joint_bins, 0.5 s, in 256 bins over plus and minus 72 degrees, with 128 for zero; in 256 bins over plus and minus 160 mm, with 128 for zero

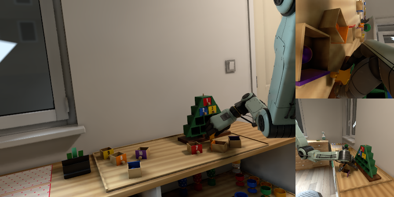R joints 94 25 75 56 -92 -138, 222 -602 48, 40 -58 -71, 83 56 0, 28, tips 19 23 149, 20 88 149, 8 52 90, -13 48 80. Torso joints 618. Base. Camera 372 508 391, 16 -98 -10, -98 -15 -10

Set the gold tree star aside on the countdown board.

128 128 128 128 128 128 42 128 133 128 128 125 128 128 128 128 128 128 128 128 128 128 128
